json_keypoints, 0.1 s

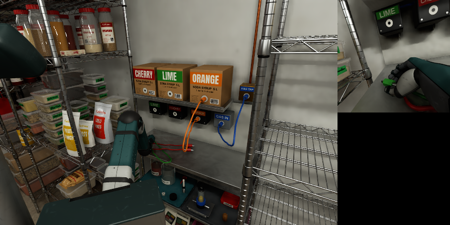R 761 -196 845, 81 28 -52, 44 -87 22, 19, tips 17 29 125, 24 65 126, 7 62 126. Base. Camera -401 -65 1513, 90 -24 -37, -28 -96 -4
{"arm": {"points": [663.4, -229.0, 907.1, 752.3, -178.9, 841.0, 769.3, -213.0, 849.7], "thumb": [16.5, 29.3, 124.7], "index": [24.2, 64.6, 126.0], "middle": [6.6, 62.2, 126.1]}, "base": [0.0, 0.0, 0.000]}

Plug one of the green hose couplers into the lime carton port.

{"arm": {"points": [663.6, -228.7, 905.6, 755.7, -185.5, 840.9, 765.8, -205.7, 846.0], "thumb": [16.0, 37.3, 122.7], "index": [23.2, 59.0, 124.5], "middle": [6.6, 59.2, 124.1]}, "base": [0.2, 0.0, 0.000]}
